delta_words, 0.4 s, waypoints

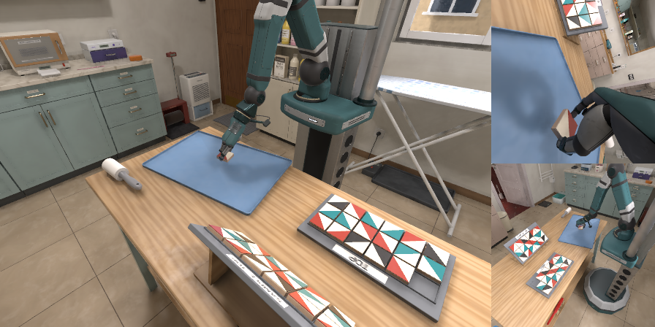R -78 488 751, -34 91 22, -45 5 -89, 28, tips 15 17 124, 16 75 125, 6 45 63. Base. Camera 554, 0 58 82, 100 1 0

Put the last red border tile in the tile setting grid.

R right 54 down 1 near 90 tipaway 1 ccw 14 tipright 1 close 15t500514498i501487498m500499501 B500500500
